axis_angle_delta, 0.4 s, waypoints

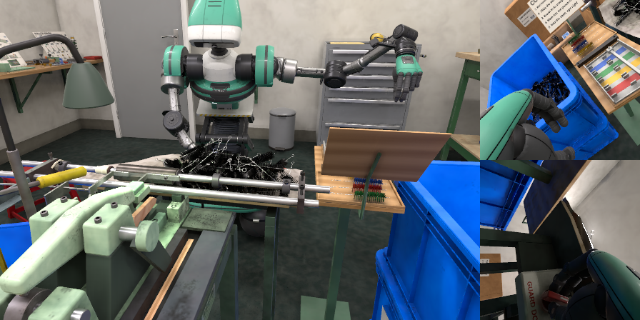R 695 136 602, 100 -8 0, 7 77 64, 10, tips 14 33 123, 24 58 125, 4 57 126, -10 43 57, -22 42 52. L 488 666 871, -1 0 -100, -100 9 1, 27, tips 15 -26 124, 23 -68 125, 7 -68 125, -10 -40 66, -21 -39 60. Base. Camera 1606 243 1092, -92 -10 -39, -10 99 -1

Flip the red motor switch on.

right position: -0.1 -0.1 -0.6; rotation: -0.11 0.97 -0.23 0.8; gripper: 0.0; thumb: 0.3 2.1 -0.8; index: -0.2 -1.2 -0.5; middle: 0.1 -1.3 -0.7; ring: 0.0 -0.1 0.1; little: 0.0 0.0 0.0
left position: 0.1 0.0 -0.1; rotation: -0.16 0.99 -0.02 0.1; gripper: 2.7; thumb: -0.1 0.0 0.0; index: 0.0 0.0 0.0; middle: 0.0 0.0 0.0; little: 0.0 0.0 0.0
base: 0.0 0.0 0.0
